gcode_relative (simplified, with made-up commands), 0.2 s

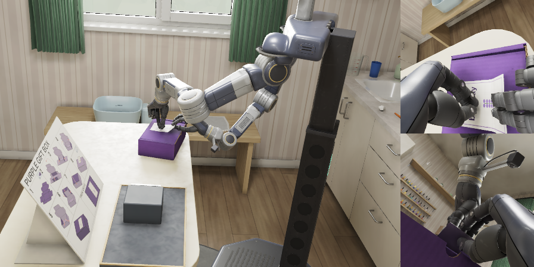R 465 63 939, 95 17 -25, 23 12 97, 0, tips 16 38 124, 24 51 124, 7 49 125, -10 43 56, -22 42 51. L 522 74 926, -11 12 -99, -65 74 16, 0, tips 14 -39 124, 22 -45 124, 6 -48 124, -10 -41 61, -22 -40 55. Base. Camera -195 1722 1747, 28 -86 -43, -94 -34 7

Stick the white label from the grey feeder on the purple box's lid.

T1 G91 G1 X0.3 Y0.0 Z-0.1 A0.0 B0.0 C0.0 S0.4
T2 G91 G1 X0.3 Y-0.3 Z-0.2
T2 M100 (thumb) -0.1 -3.8 -1.9
T2 M100 (index) -0.2 2.7 -0.9
T2 M100 (middle) 0.0 1.2 -1.1
T2 M100 (ring) 1.0 -1.0 -1.8
T2 M100 (little) -0.3 0.0 -2.1
